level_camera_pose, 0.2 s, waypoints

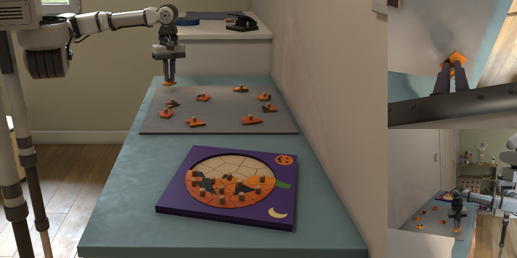R -93 391 1434, -1 100 0, -93 -1 -37, 10. Base. Camera 1229, 0 38 92, 100 1 0
R477598609499600500407499463010 B500500500

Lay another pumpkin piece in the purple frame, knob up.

R480593599500600500410499455000
